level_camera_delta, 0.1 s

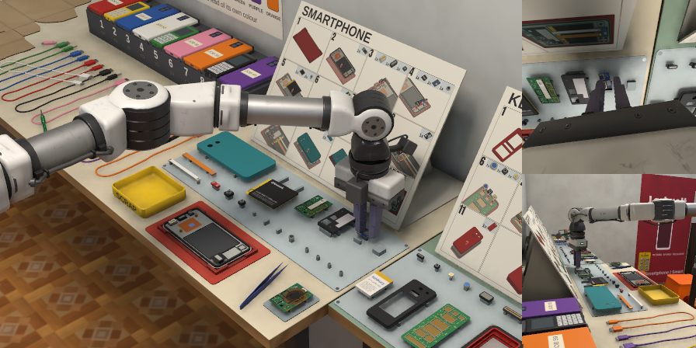R 141 925 1196, -1 100 1, 75 1 -66, 18. Camera 949, -3 56 83, 100 5 0

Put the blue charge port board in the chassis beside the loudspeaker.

R499503501500499499500
